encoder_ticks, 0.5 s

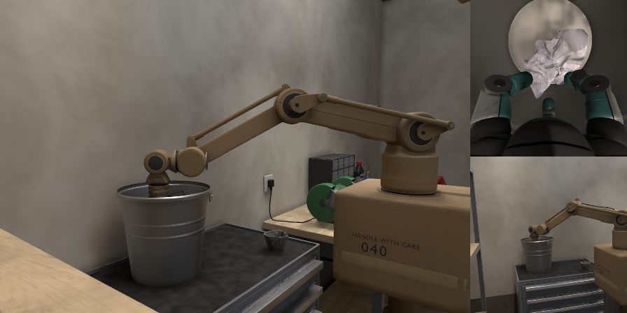R joints 50 78 118 0 90 -110, 515 -574 123, 0 0 -100, 49 87 0, 53, tips 0 -37 119, 32 18 119, -31 18 119. Torso joints 388. Camera 1140 210 445, -78 -62 -9, -62 78 0
2615,2932,3396,2049,3072,794,53,0,-37,119,32,18,119,-31,18,119,388

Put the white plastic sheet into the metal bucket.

2615,2892,3375,2049,3072,794,57,0,-39,119,34,20,120,-33,19,119,388
